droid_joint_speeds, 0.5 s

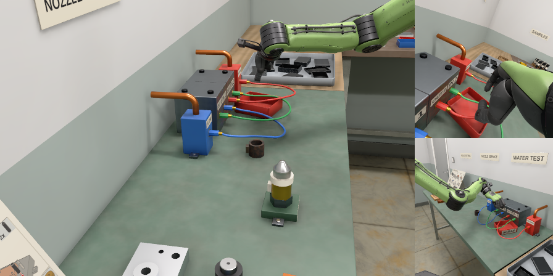R joints 7 53 92 -111 113, 375 -616 1000, 6 -33 -94, -53 -81 25, 11, tips 17 28 106, 17 66 108, 6 43 74, -10 40 66. Torso joints 790. Base. Camera 922 508 1417, -28 -85 -45, -94 34 -5

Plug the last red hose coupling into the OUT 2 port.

done
